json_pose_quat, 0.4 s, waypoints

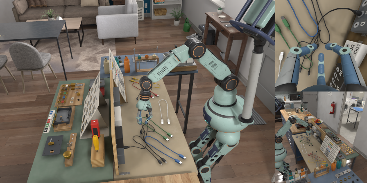R 568 157 985, 12 26 -96, 96 -26 5, 27, tips 0 -22 147, 18 11 147, -18 11 147. Base. Camera 706 1237 1965, -9 -82 -57, -99 12 -2
{"arm": {"position": [0.568, 0.157, 0.985], "rotation": [0.065, -0.783, -0.605, -0.129], "gripper": 0.027, "thumb": [0.000, -0.022, 0.147], "index": [0.018, 0.011, 0.147], "middle": [-0.018, 0.011, 0.147]}, "base": [0.000, 0.000, 0.000]}

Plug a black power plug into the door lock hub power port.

{"arm": {"position": [0.566, 0.134, 0.980], "rotation": [0.172, -0.888, -0.403, -0.140], "index": [0.019, 0.011, 0.147]}}
